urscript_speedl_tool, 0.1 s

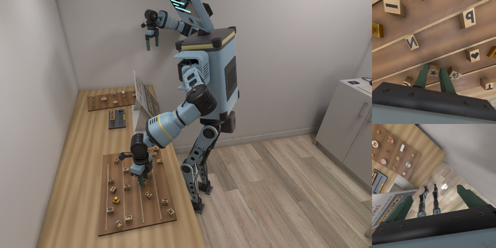R -229 493 1729, 0 100 0, 40 0 92, 110. L -175 816 751, 1 100 -1, 35 0 94, 28. Base. Camera 849, 1 56 83, 100 -2 0

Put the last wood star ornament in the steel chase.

speedl(in_tool([0.000, 0.000, 0.000, 0.00, 0.00, 0.00]), a=5) # right
rq_move(0) # right
speedl(in_tool([0.000, 0.000, 0.000, 0.00, 0.00, 0.00]), a=5) # left
rq_move(213) # left
set_base([0.000, 0.000, 0.00])
